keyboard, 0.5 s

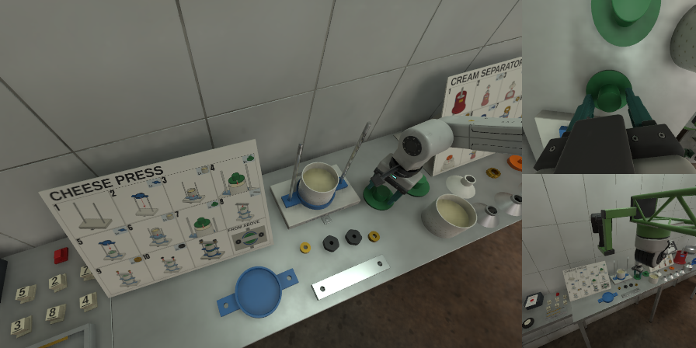R 354 631 360, 0 100 0, 65 0 -76, 58. Base. Camera 665, 0 83 56, 100 0 0

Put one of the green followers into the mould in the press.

> a1 f5 x40
